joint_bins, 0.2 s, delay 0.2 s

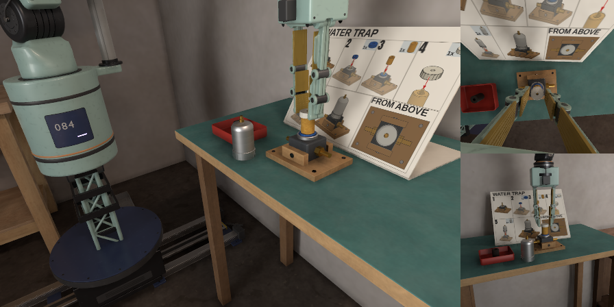R joints -30 49 85 0 46 133, 800 442 136, 0 0 -100, 98 -22 0, 44. Torso joints 162. Camera 1244 -16 330, -78 45 -43, 53 84 -9

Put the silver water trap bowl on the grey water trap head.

128 128 128 128 128 128 116 128
